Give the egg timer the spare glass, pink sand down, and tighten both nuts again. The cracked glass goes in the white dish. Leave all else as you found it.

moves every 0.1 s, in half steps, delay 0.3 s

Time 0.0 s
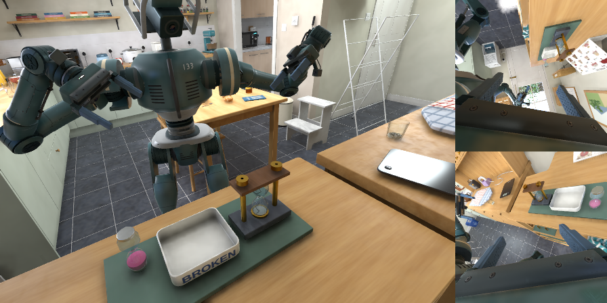C529 R434540384581557486460537416110e337562404 L539542432433553447534459416110e566565514

hold
R500494500 L500494500
R500480500e500482500 L500480500e500482500
R500464500e500464502 L500464500e500464500
R500456500e498454502 L500456500e500454502
R500460500e500458500 L500458500e500458500
R500466500e500464502 L500466500e498466502
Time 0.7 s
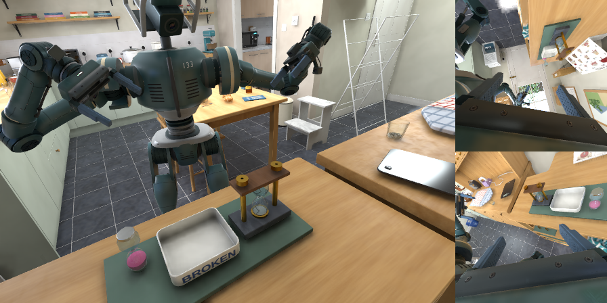C529 R434535384581557486460537416110e337558403 L539538432433553447534459416110e566561514

R500482500e498480502 L500484500e498482502
hold
hold
hold
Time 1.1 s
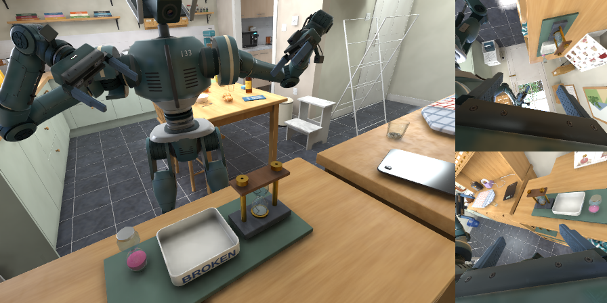C529 R434528384581557486460537416110e337551403 L539531432434553447534459416110e566555514

hold
hold
B505496508
B516490524
B528483542
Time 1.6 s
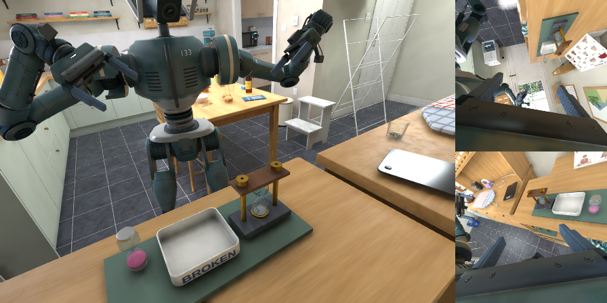C529 R434529384581557486460537416110e337551403 L539531432433553447534459416110e566554514

B536479553
B536478554
B531481546
B519488529
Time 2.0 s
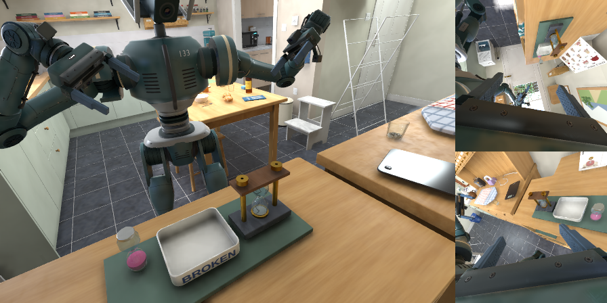C529 R441529373582557495469537413110e342551382 L541531431440553440543459420110e559554516

hold
hold
hold
hold
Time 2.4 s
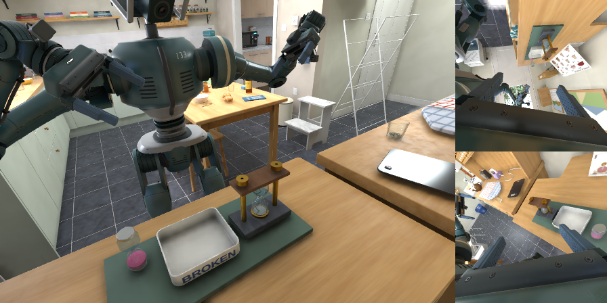C529 R448529362582557503478538410110e349551362 L542531430445553435551459424110e552554517

hold
hold
hold
hold
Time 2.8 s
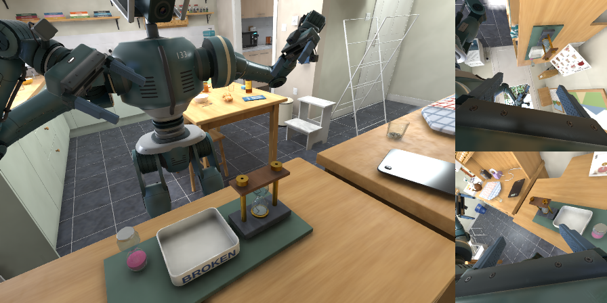C529 R448529364582557503477537410110e349551363 L542531431445553435550459424110e552554517

hold
L502496500
L504492498498498498500
L504490498496496498500e503506492
L506488497494496497500e503510490
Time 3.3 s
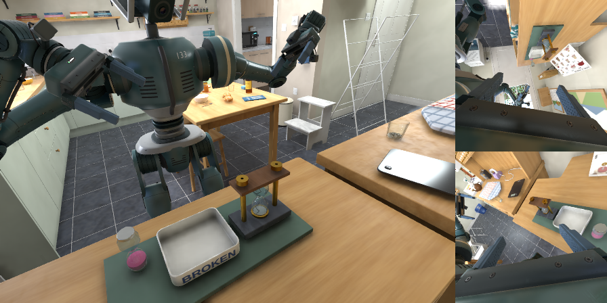C529 R448529364582557503477537410110e349551363 L542531431445553435550459424110e552554517

L508484497494494497500e503508488
L510480497494494497500e505506488
L510478497492492497500e505508486
L512474497492492497500e508508483
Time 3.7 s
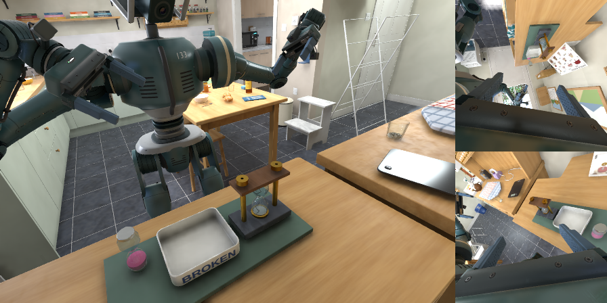C529 R448529364582557503477537410110e349551363 L543529430448552432551456427110e553555516

L512470497490492497500e508508481
L512466499490490497500e508508481
L514464499488488497500e508508479
L516460500486488497500e511506473
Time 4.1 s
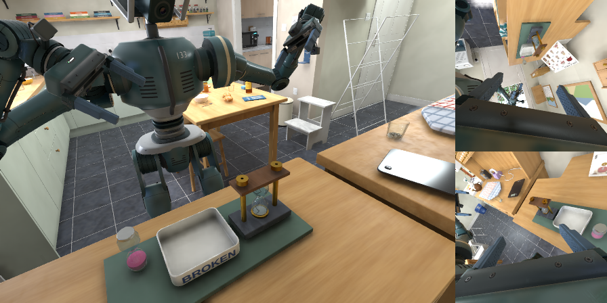C529 R448528364582557503477537410110e349551363 L546523430454548426555450433110e555557512

L516456502486488497500e513504471
L516452504484486496500e513502471
L518448506482486498500e513502469
L517448508482488498500e514500465
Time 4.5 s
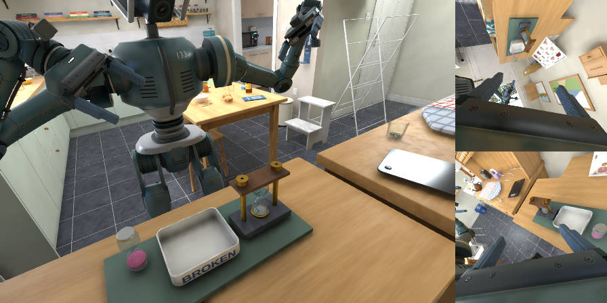C529 R448529364582557503477537410110e349551363 L549514430462542418559443443110e557558506

L516452506482490498500e514500463
L517462496484494498500e514498459
L516476481486502497500e512502455
L516490463489510493500e511504449
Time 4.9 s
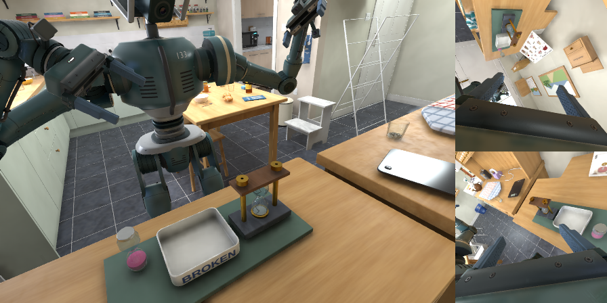C529 R448528364582557503477537410110e349551363 L552504431470533411562436455110e559558501

L511504447493518489500e510506443
L502514436495522487500e508504440
L495520429497526486500e506506442
L488528422498528484500e506500444
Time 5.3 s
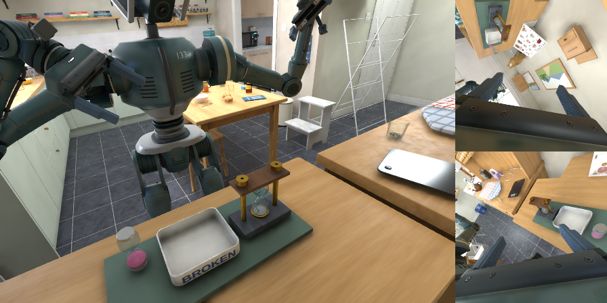C529 R448529364582557503477537410110e349551363 L556500426468526409558429459110e562559492

L478532419500528482500e504500442
L470536419502530480500e502496440
L464536418502532480500e500492440
L456540419502532478500e498490440
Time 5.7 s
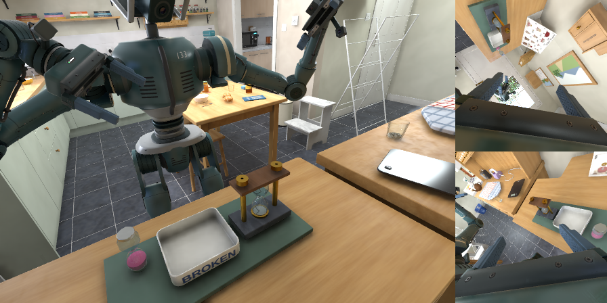C529 R448529364582557503477537410110e349551363 L554505410453529417540423450110e564559479

L449540423502532476500e498486440
L445540426504532476500e498480441
L441540428505534474500e496476441
L440540436503534472500e493474445
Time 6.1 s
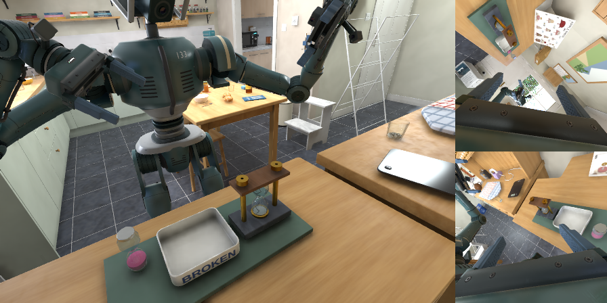C529 R448529364582557503477537410110e349551363 L546513393441539430515420442110e564557466

L438542440503534470500e491472445
L439544446503532470500e491470449
L444542452503532470500e491466453
L448542459503532468500e490460455
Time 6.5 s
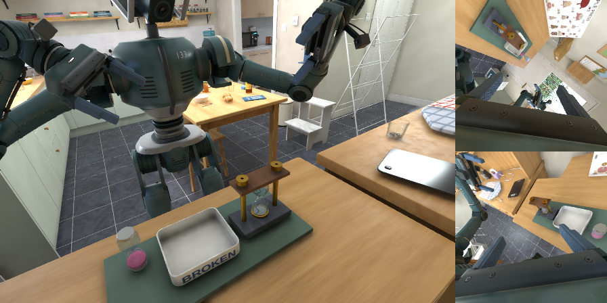C529 R448529364582557503477537410110e349551363 L533521378434554448483422440110e563552453

L453544463503530468500e488462457
L459542468503528468500e486462458
L467542473503528466500e487456465
L474540475503526466500e487456469
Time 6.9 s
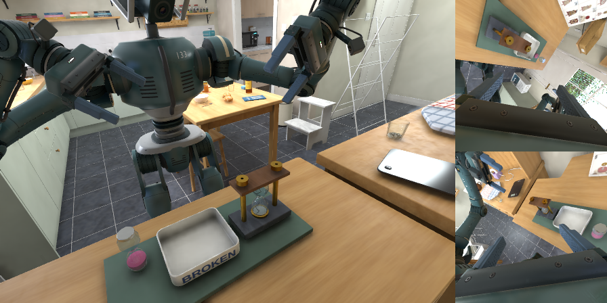C529 R448529364582557503477537410110e349551363 L522531367438571465452431446110e561545442

L482538480505524468500e487460473
L488536483505524470500e485462472
L495532485505522470500e486462477
L501528488505520470500e486460481
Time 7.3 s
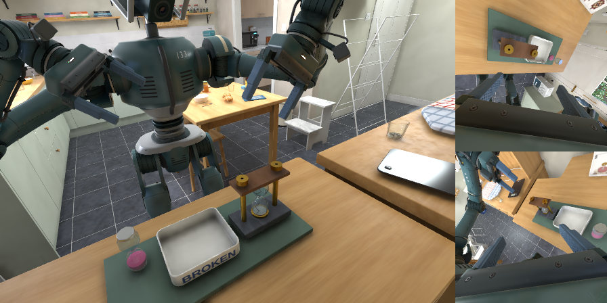C529 R448529364582557503477537410110e349551363 L515541361454587481424450458110e558534433

L505526490505518472500e486464482
L509520491505516474500e487464487
L513518491504514476500e489468491
L515512493504512478500e489468491
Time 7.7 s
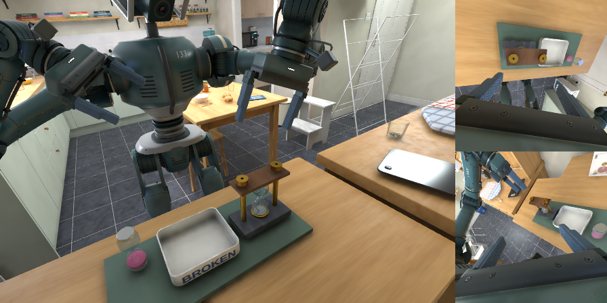C529 R448529364582557503477537410110e349551363 L515547358472595490410470469110e555525428

L517514496504510480500e489474491
L517508496504508482500e489474491
L516506498504508484500e491480493
L514504499503506486500e492482495
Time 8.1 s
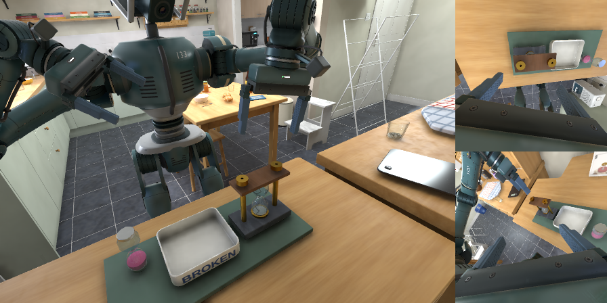C529 R448529364582557503477537410110e349551363 L518551357487599496404486477110e552519426

L512504499503504488500e492484495
L510502499503504492500
L506502499503502494500
L504502498500502496500
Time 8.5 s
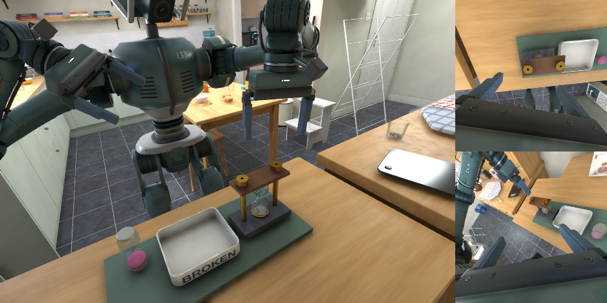C529 R448529364582557503477537410110e349551363 L521552357497600499402497481110e550515425

hold
hold
R502502500 L500502502500500500465
R512514503498504502500 L500510502
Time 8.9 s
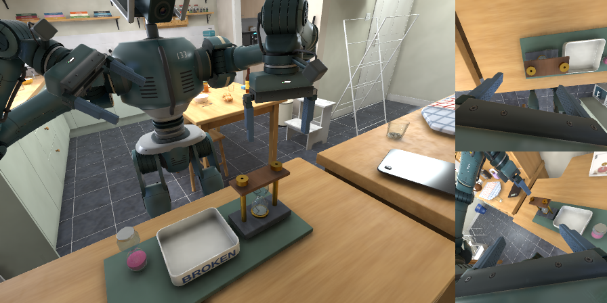C529 R448529364582557503477537410110e349551363 L522552356500600500401500483110e550514424

R523532506496512504500 L500520500500498502460
R541554510491520505500 L500524500500498502460
R555572513489524509500 L500520502500500500460
R565586516487528511500 L500512500500500500468
R572596519485534511500 L500504500
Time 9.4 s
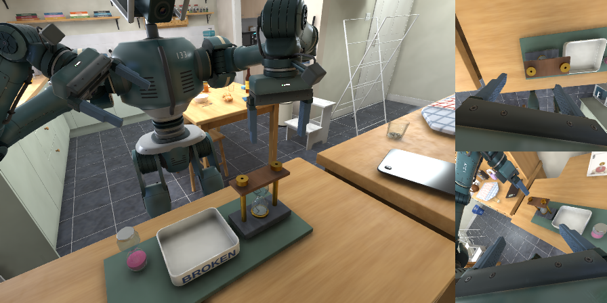C529 R451533364581558496471535411110e351552362 L522555357500600500402500482087e551516425

R576598520485536509500
R576596520485536509500
R577594516483536508500e628552505 L500500500
R581590510483536508480e623514498
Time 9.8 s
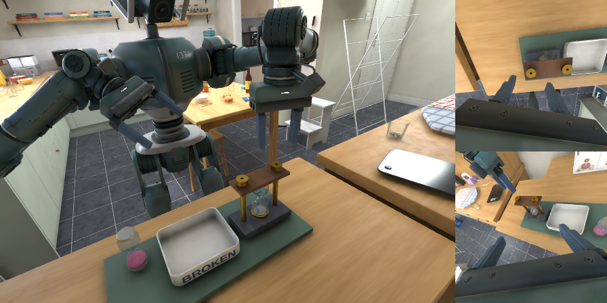C529 R466552368573562473450523417110e370560358 L522557357500600500402500482051e551517425

R584586502483534506500e620468488
R585582494483534506471e626432482
R577570490485530507500e621432496
R568556487487526505483e605452512
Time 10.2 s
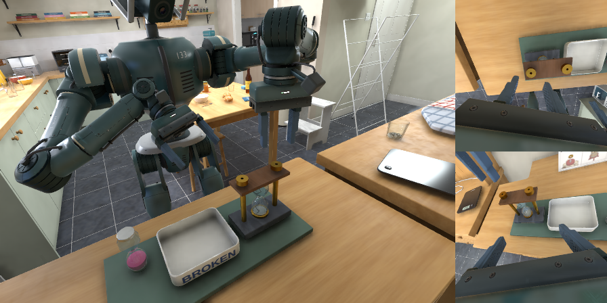C529 R483572371559562448428511431100e397563357 L522557357500600500402500482050e551517425

R547540489492518503500e573470515
R531526491494512503500e551478513
R515512495e523486506
Re508496503
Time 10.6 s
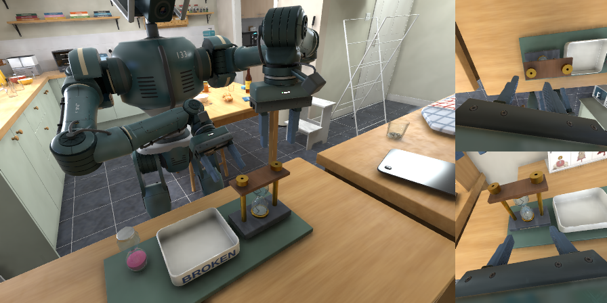C529 R499586369545557431415502447070e419552359 L522557357500600500402500482050e551517425

hold
hold
hold
hold
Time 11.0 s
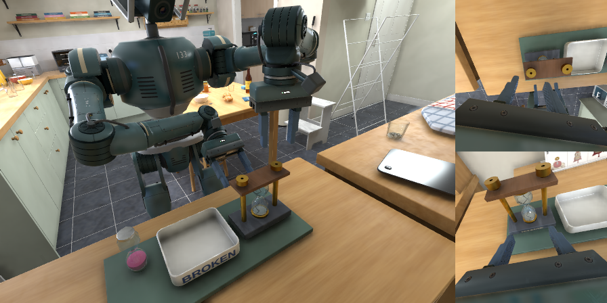C529 R502588368541556428413500450070e422551360 L522557357500600500402500482050e551517425

hold
R507506489500500500497e502484496 L500514500
R515514473500500500493e507470495 L500530500
R524520458500500498500e509458493 L502542498
R529524451500500498497e511458495 L500544498500500500492
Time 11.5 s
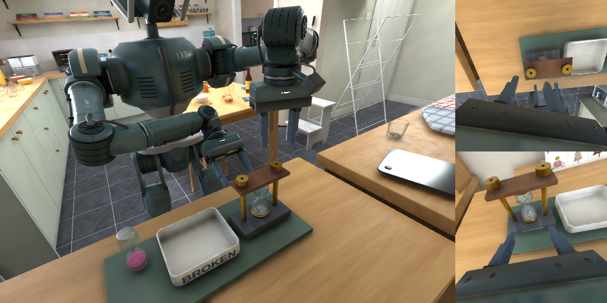C529 R502589368542556428414500450070e422551360 L522557357499600500402499482050e551517425

R527524454e514464499 L500544500
R519522468e512472501 L500540500500500500494
R512520481e508480501 L500534500
R505518490e510486503 L500524500
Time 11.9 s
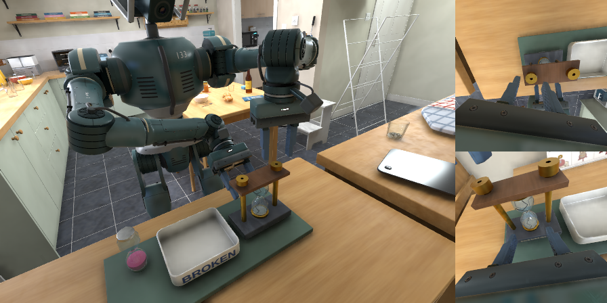C529 R508594358542555428413501450060e425541359 L522567356499600500402500482042e552521425

R502518496e508492503 L500512500
R500516500e506494503 L500504500
R500510502e506494503
Re500500500
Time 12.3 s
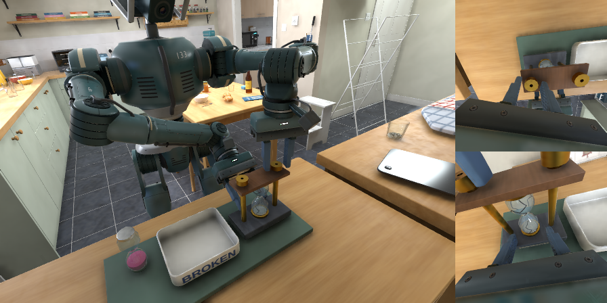C529 R509597355542555428413501450060e427539359 L522573357499600500402500482038e552524425

R500510500504500500500 L500502498500500500479
R498510500
hold
hold
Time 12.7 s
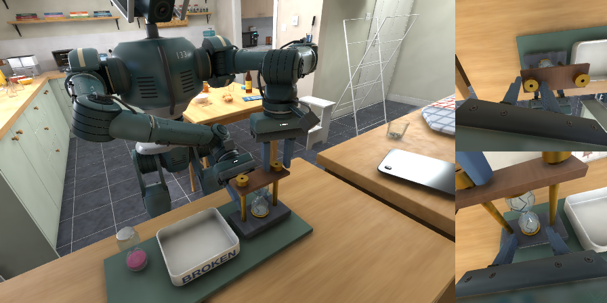C529 R510598355542554427413501450060e428537360 L522573357500600500402500482038e552524425

hold
hold
R498512502 L500500498500452500500
R498514502 L500500498500402500500
L500498500500380500500
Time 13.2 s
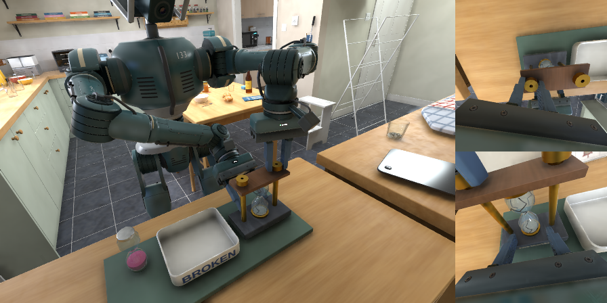C529 R510598355542555428413501450060e428537360 L522573357500600500402500482025e552524425

L500498500500380500500e500490500
L500498500500380500500
L500498500502378500500
L500498500502378500500
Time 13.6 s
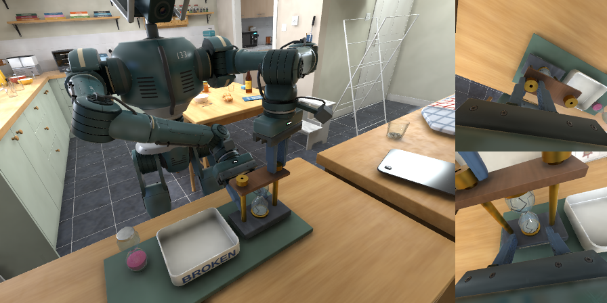C529 R510598355542554427413501450060e428537360 L522573357500600500444499417025e552523425

L500498500502378500500
L500498500502380500500
L500498498502380500500
L500498498502380500500
